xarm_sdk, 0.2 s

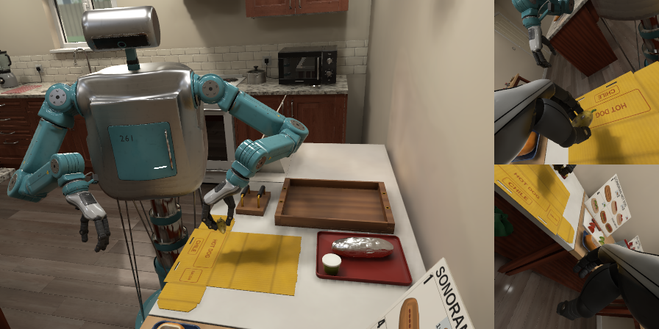R 407 -98 117, 23 -18 -96, 60 80 0, 59, tips 15 10 124, 21 84 125, 4 84 125. L 357 248 112, 5 2 -100, -13 99 2, 21, tips 16 -28 124, 21 -64 125, 4 -63 125. Base. Camera 1200 327 670, -91 1 -41, 4 100 -7
right.set_servo_cartesian([407.0, -98.4, 116.7, -179.8, 16.8, 143.0])
right.set_gripper_position(525)
right.move_thumb(14.9, 9.8, 124.5)
right.move_index(21.5, 84.2, 125.1)
right.move_middle(4.4, 84.0, 124.9)
left.set_servo_cartesian([357.5, 247.8, 112.1, 179.1, 3.2, -172.8])
left.set_gripper_position(188)
left.move_thumb(15.6, -27.6, 123.9)
left.move_index(21.5, -64.2, 125.1)
left.move_middle(4.0, -63.4, 124.8)
base.move(0.0, 0.0, 0.0)

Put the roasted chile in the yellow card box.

right.set_gripper_position(528)
right.move_thumb(15.0, 9.9, 124.5)
right.move_index(21.4, 84.4, 125.1)
right.move_middle(4.4, 83.7, 125.0)
left.set_servo_cartesian([333.2, 209.8, 101.9, 179.4, 3.2, -182.2])
left.set_gripper_position(60)
left.move_thumb(16.4, -38.7, 121.3)
left.move_index(21.1, -56.9, 123.1)
left.move_middle(4.1, -59.0, 123.2)
base.move(-0.2, -0.1, 0.0)
